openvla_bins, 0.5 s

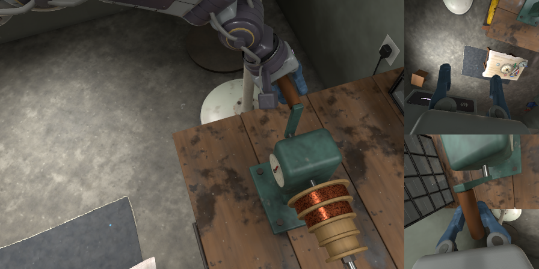R 157 -77 610, 57 46 68, -81 46 37, 18. L -182 -306 496, 8 46 88, 27 84 -47, 72. Camera 759, -8 -46 -88

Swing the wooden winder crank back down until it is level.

115 131 126 133 140 121 64 128 128 128 128 128 128 255
